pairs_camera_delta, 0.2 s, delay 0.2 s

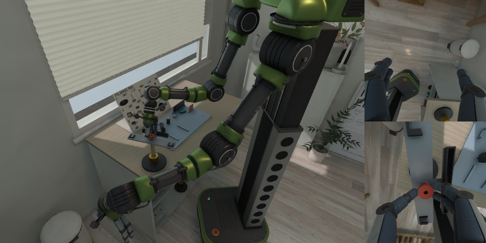R -168 74 1193, 1 78 63, 25 -61 75, 26, tips 0 -22 146, 12 20 146, -12 21 147. L -249 376 795, -10 82 57, -84 -37 39, 126, tips 0 75 145, 12 -74 147, -12 -74 147. Base. Camera 1803, 1 -80 -60

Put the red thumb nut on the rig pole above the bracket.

R: position x=-2 y=+2 z=+1 rotation rx=-0.7 ry=+28.8 rz=+24.0 grip=+15 thumb thumb_x=+0 thumb_y=-8 thumb_z=-1 index index_x=+0 index_y=+7 index_z=+0 middle middle_x=+0 middle_y=+7 middle_z=-1 | L: position x=+0 y=+0 z=+0 rotation rx=-0.1 ry=+0.0 rz=+0.0 | base forward=+0 left=+0 turn_left=+0.0
